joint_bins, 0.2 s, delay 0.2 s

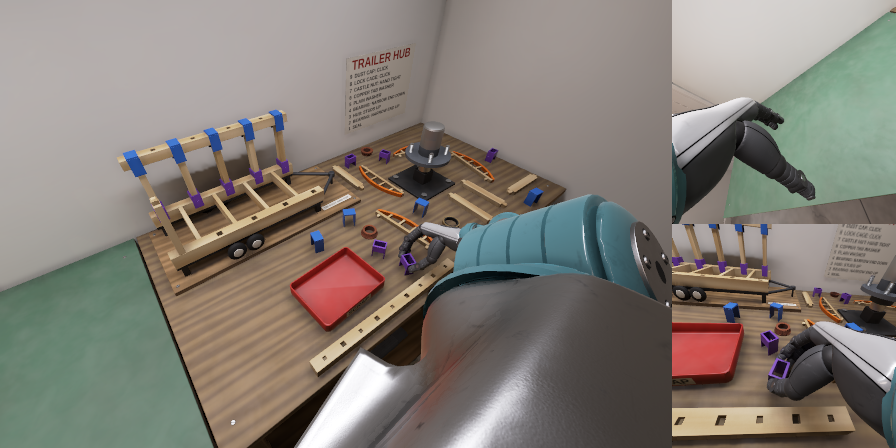R joints -44 20 56 110 84 -52 -1, 218 -520 33, 35 45 -82, 79 -62 0, 26, tips 15 25 124, 22 66 125, 4 67 125. L joints 51 75 -32 117 65 -77 35, 471 378 242, 0 0 -100, -100 0 0, 96, tips 15 12 123, 21 -106 124, 4 -106 125. Torso joints 363. Base. Head -54 44. Camera 98 -67 564, 42 -59 -69, -81 -58 0

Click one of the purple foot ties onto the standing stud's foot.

125 129 132 133 128 126 133 31 128 128 128 128 127 128 128 127 128 128 128 128 128 128 128 128 255 128 128 128 128 128 128 128 128 128 128 128 128 128 128 128
